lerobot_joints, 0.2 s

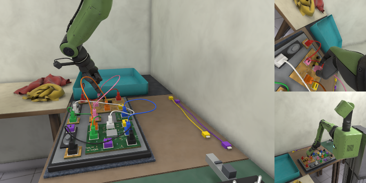R joints -56 93 134 -56 61, 309 -382 115, -2 -48 -88, 94 30 -18, 6, tips 15 32 124, 16 63 125, 6 45 63, -10 43 55. Torso joints 755. Base. Camera -404 -667 359, 94 15 -32, 15 -99 -1
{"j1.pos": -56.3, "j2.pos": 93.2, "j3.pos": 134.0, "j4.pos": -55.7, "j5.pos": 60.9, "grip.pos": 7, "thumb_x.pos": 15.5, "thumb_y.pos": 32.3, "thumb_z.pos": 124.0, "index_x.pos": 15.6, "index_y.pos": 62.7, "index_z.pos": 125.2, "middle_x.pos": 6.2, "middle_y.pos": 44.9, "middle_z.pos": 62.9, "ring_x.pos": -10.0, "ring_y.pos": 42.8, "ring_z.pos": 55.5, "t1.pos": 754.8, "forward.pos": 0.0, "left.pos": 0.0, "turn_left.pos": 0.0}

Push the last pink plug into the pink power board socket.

{"j1.pos": -54.6, "j2.pos": 87.6, "j3.pos": 131.5, "j4.pos": -50.9, "j5.pos": 61.7, "grip.pos": 0, "thumb_x.pos": 16.5, "thumb_y.pos": 44.0, "thumb_z.pos": 119.9, "index_x.pos": 17.6, "index_y.pos": 49.7, "index_z.pos": 121.0, "middle_x.pos": 6.1, "middle_y.pos": 44.9, "middle_z.pos": 62.4, "ring_x.pos": -9.9, "ring_y.pos": 42.5, "ring_z.pos": 55.6, "t1.pos": 754.8, "forward.pos": -0.1, "left.pos": 0.0, "turn_left.pos": 0.0}
